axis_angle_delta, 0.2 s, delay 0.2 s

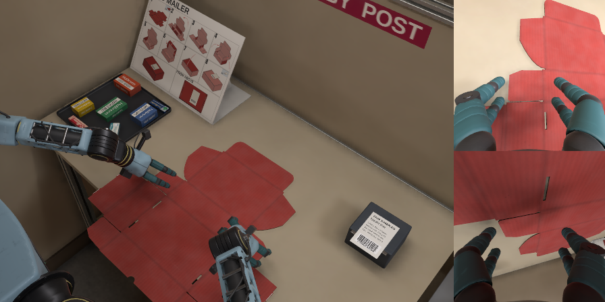R 535 -193 852, 53 21 -82, 0 97 25, 100, tips 20 -59 131, 19 58 131, -19 58 131, -19 -58 131. L 537 137 849, 53 -22 -82, 0 -97 26, 75, tips 19 46 131, 19 -46 131, -19 -50 130, -19 46 131. Base. Camera 44 -576 1919, 48 44 -76, 67 -74 0

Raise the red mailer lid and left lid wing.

right position: -5.5 6.0 1.4; rotation: -0.12 -0.43 0.89 27.4; gripper: 10.0; thumb: -0.1 0.0 0.0; index: 0.0 0.0 0.0; middle: 0.0 0.0 0.0; ring: 0.0 0.0 0.0
left position: 4.3 1.1 2.1; rotation: -0.99 0.13 -0.04 27.2; gripper: 6.0; thumb: 0.0 -0.9 0.0; index: 0.0 0.8 0.0; middle: 0.0 1.3 0.0; ring: 0.0 -0.8 0.0
base: 0.0 0.0 0.0
